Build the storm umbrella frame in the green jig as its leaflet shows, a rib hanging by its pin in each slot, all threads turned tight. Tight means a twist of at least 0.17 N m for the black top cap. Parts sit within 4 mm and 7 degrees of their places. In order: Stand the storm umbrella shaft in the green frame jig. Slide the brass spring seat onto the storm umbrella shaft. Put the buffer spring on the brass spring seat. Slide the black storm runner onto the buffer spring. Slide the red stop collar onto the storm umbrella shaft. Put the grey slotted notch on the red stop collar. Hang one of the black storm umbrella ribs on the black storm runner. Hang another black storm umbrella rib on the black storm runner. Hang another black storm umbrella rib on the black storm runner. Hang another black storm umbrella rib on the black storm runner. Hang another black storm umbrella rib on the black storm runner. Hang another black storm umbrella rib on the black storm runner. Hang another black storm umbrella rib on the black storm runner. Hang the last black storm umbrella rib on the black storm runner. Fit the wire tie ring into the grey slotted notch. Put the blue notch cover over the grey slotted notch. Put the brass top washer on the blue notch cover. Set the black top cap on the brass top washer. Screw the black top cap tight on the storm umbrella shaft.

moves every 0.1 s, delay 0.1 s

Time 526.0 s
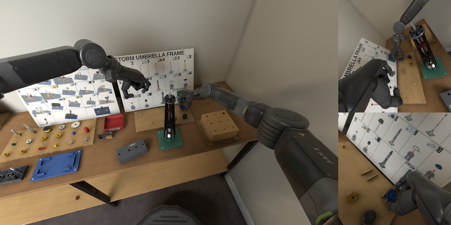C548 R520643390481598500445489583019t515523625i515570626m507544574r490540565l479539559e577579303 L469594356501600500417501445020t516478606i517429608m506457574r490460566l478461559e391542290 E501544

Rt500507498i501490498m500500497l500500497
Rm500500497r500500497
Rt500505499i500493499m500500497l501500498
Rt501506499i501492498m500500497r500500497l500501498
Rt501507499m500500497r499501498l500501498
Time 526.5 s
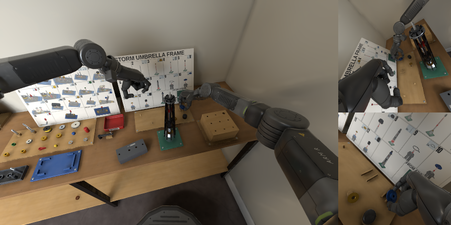C548 R520643390481598500445490583018t515523624i515569626m507544569r491540561l479539555e577579303 L469594356501600500417501445020t516478606i517429608m506457574r490460566l478461559e391542290 E501544

R501499499t501508499i501491498m500500497r499501498l500501498
R501495499l500501498
R500489498m500501498r500501498e505491502
R498478495501500499500
R497468492t500503499i500496499r500501499
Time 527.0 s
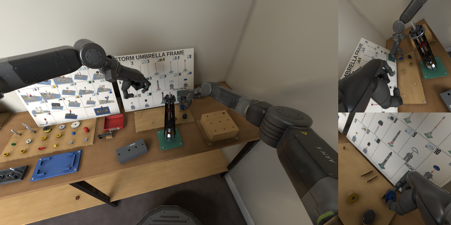C549 R520638388482598500445489583014t515526624i515565625m507545565r490542558l478541553e580575303 L469593356501600500417501445020t516478606i517429608m506457574r490460566l478461559e391542290 E501544

R495458486501500498500t500502500i500497500m500500501r500500501l500500501
R493455480501500496500m500499502
R491451476501500495500t500503499i501496499m500499503r500500502e517459500
R490451475501500495500t500506499i501494499
R490451474501501495500i501494499m499500500
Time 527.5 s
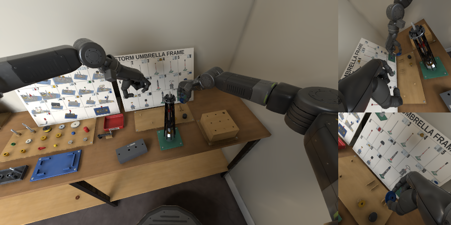C548 R516615379488599503445491583013t515526624i515565625m507544567r490542560l478541554e589557303 L469593356501600500417501445020t516478606i517429608m506457574r490460566l478461559e391542290 E501544

R489451473501500495500t500507499i500493499m500501499r500500499
R490451474501500494500i501493498m500501498l501500499e504466496
R490451474500500494500t501508499i501492498r500501498e500464496
R490451474500500494500m500500499
R489452473501500495500l500500499
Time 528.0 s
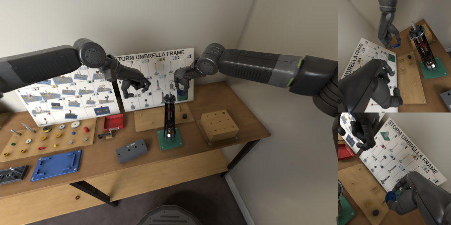C548 R512594368497600504444495583013t515526625i515564625m507545565r490542558l479541553e592540300 L469593356501600500417501445020t516478606i517429608m506457574r490460566l478461559e391542290 E501544

R489452474501500495500
R490452474501500495500e494469494
R489456472501500495500e493469493
R487462468501500495500e491470493
R486472463501500494500
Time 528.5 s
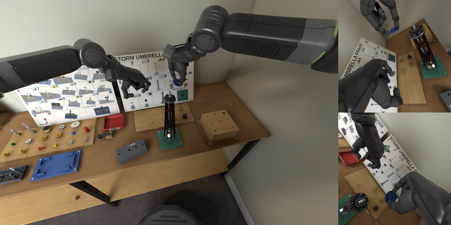C548 R507572354506600507444497583013t515526625i515564625m507544565r490542558l478541552e590524297 L469593356501600500417501445020t516478606i517429608m506457574r490460566l478461559e391542290 E501544

R485482461501500494500
R487494464
R489501470500500497500
R494505481500501498500
R497505490
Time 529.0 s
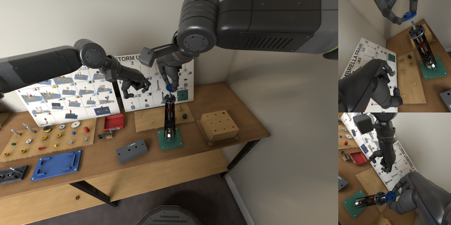C548 R501569339513599508445500583013t515526625i515564625m507544565r490542558l478541552e586518296 L469594356501600500417501445020t516478606i517429608m506457574r490460566l478461559e391542291 E501544

R499503496t500505499i501495499
R500501497m500500501r500499501l500500501 L501499499
Rm500500502r500499502l500500502
Rt500504499
Rm500500502
R501499500499500501500
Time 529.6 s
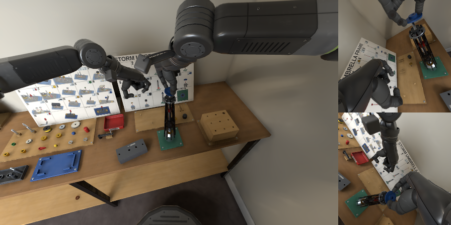C548 R500570338513599508445500583013t515526625i516565626m507544567r490542560l478541554e585518296 L469594356501600500417501445020t516478606i517429608m506457574r490460566l478461559e391542291 E501544

R501499500499500503500
R501500500498500504500
R501502500498499505500
R501504500498499504500e505505500
R501505500e503503500
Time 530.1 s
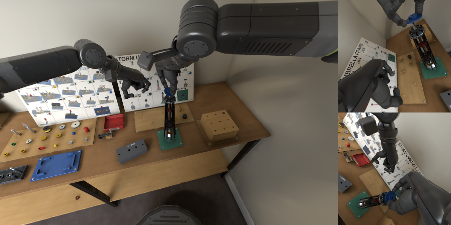C548 R500571338507600505444500583014t515526625i516564626m507544568r490542560l478541554e588520296 L469594356501600500417501445020t516478606i517429608m506457574r490460566l478461559e391542291 E501544

R501504499e501501500
R501499499
R501498499
hold
hold
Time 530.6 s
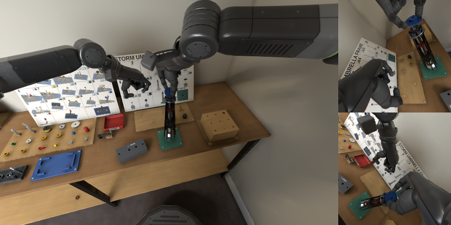C548 R500571338507600505444500583014t515525625i516564626m507544568r490542560l478541554e588520296 L469593356501600500417501445020t516478606i517429608m506457574r490460566l478461559e391542291 E501544

hold
hold
hold
R501497498
R501496499
